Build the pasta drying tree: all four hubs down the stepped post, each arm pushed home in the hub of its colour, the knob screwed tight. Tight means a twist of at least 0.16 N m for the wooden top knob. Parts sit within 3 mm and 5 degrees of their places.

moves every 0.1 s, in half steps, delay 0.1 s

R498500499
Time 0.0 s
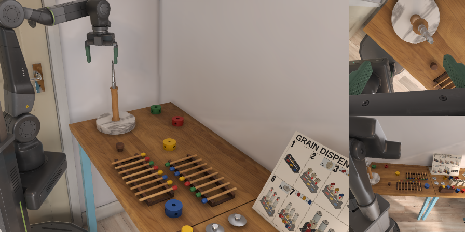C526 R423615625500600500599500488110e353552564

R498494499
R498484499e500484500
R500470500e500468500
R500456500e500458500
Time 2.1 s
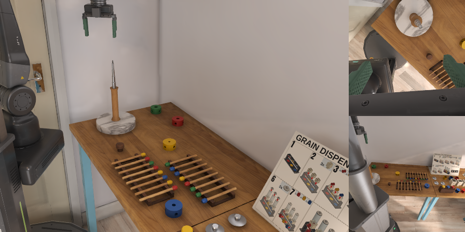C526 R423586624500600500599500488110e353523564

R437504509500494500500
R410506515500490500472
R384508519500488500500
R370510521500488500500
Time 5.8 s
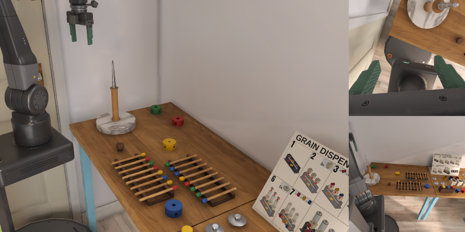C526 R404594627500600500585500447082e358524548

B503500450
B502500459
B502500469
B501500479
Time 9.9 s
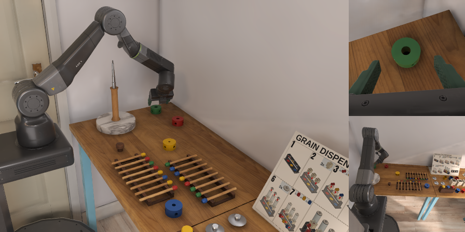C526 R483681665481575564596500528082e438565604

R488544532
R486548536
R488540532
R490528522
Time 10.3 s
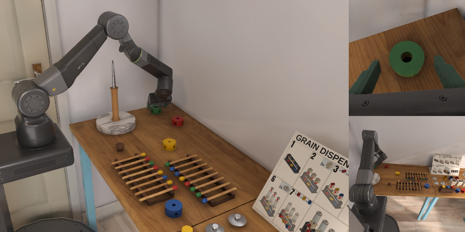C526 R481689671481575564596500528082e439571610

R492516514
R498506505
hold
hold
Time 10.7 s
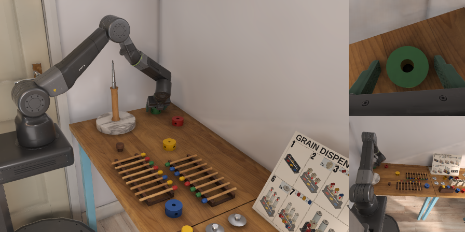C526 R480694675481575564596500528082e440574613

R498498499
R498498499502500501464
hold
R499498497500500500500
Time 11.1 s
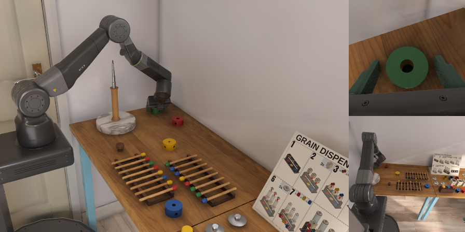C526 R480694675481574565596500528082e440574612

hold
hold
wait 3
R498486499
R498470499
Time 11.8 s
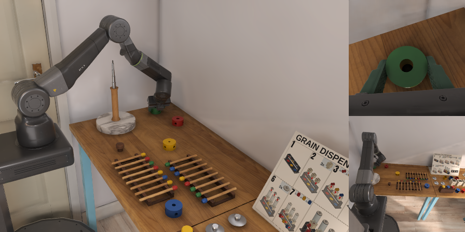C526 R480694675481574564596500528057e440574612

R495444496
R491420491500498500500
R479396482500492500500
R471382472500486500500
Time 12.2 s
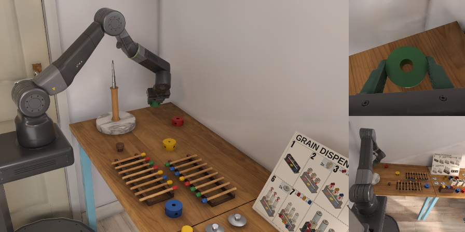C526 R479680673481574564596500529057e436567610

R470376469500482500500
R473374473500480500500
R475372473500478500500
R475372473502474501500
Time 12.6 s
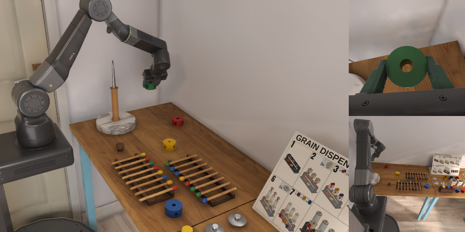C526 R473653667473574561591500541057e425551601

R472374470501470503500
R468376468501468503500
R457382459502468501500
R446390450502466501500
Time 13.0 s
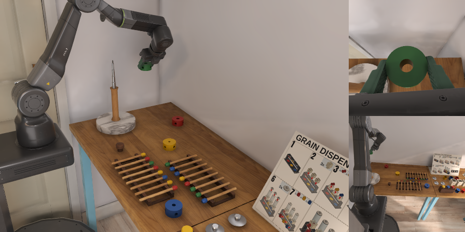C526 R466627661460574554580500560057e415542593

R431406439501466503500
R419422431499466502500
R406444425500468500500
R402464421500470500500
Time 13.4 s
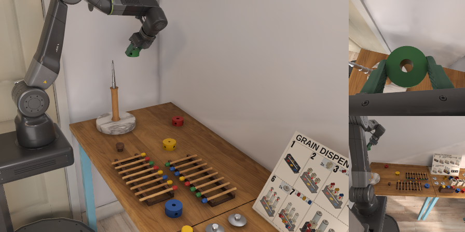C526 R451608647448574543563500577057e404533585

R412486428500476500500
R427502443498482499500
R454514466498488499500
R479520484
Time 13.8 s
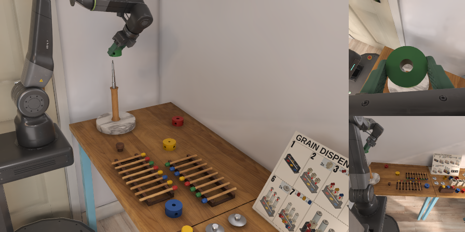C526 R434605633442574534550500586057e390527576

R494516495
hold
hold
hold
R498510499
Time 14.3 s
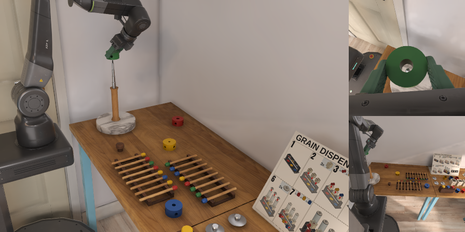C526 R432608632442574533549500587057e389527576

R496524498
R496544498499502502500
R498558499
R500566500500500500500
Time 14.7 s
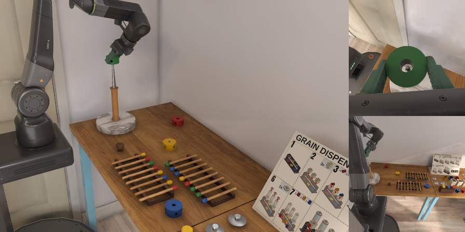C526 R432615632441574533550501587057e391527577

R501568498
R499568497
R498564499
R498550499
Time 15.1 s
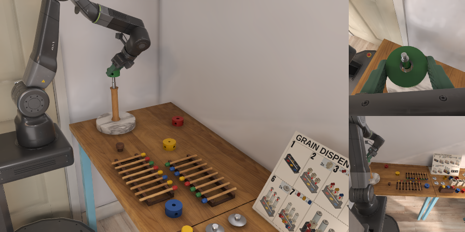C526 R432630632441574533550501587057e397530581

R498532499
R498514499
hold
hold
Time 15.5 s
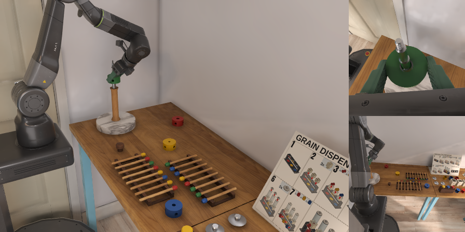C526 R432636632441574533550500587057e401532584

hold
R496504498
R496508500
R496510500
R498508499
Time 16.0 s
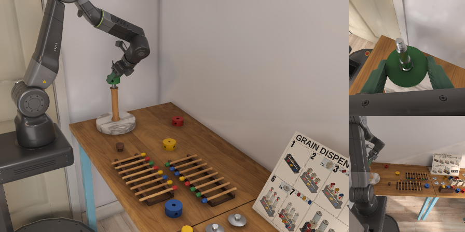C526 R432637632441574533550500587057e401532584

R498510499
R498510499
R498510499
R498508499
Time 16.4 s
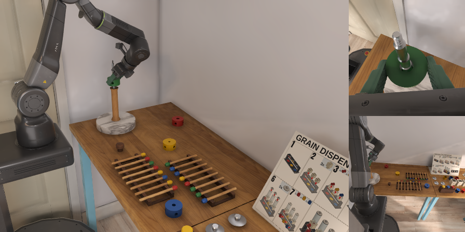C526 R432640633441574533550500587057e403533585

R498508499
R498510499
R498510499
R498508499
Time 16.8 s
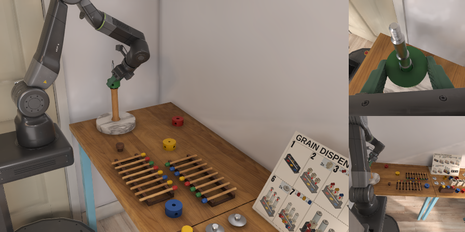C526 R432642633441574533550500587057e404534586

R498508499
R496508498
R496506498
hold
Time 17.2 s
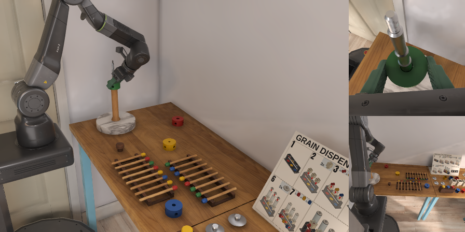C526 R432644633441574533550500587057e405534587

hold
R498498499
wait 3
R498500499500500500525
R498502499
R499502497
hold
hold
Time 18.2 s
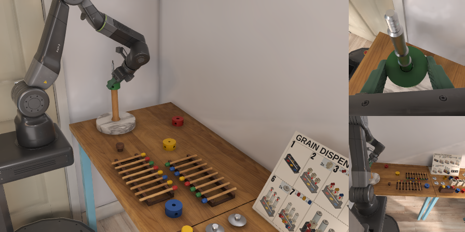C526 R432644633441574533550500587058e405534587

R498500499
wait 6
R496498498
hold
hold
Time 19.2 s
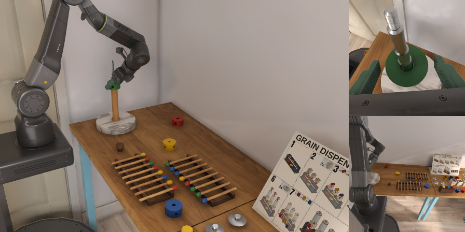C526 R432644632441574533550501587082e405534587

hold
R507490494
R516478489
R531466483
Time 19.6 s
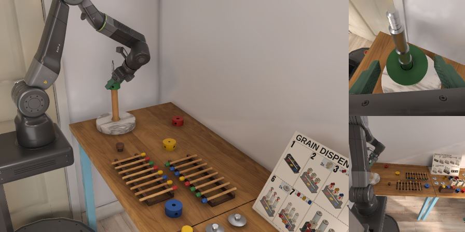C526 R433643632441574533550501587082e405534586

R548464480501502498500
R572488482501508498500
R593518487498512499500
R613540493498516499500
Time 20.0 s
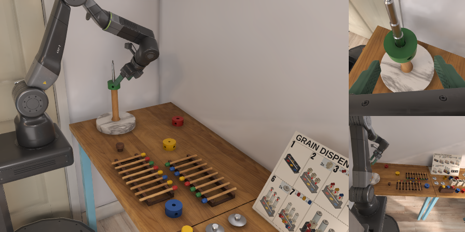C526 R446639628443574535553500585082e408535584

R622550495499520497500
R626556497499522497500
R623560498499526497500
R620566501501528498500
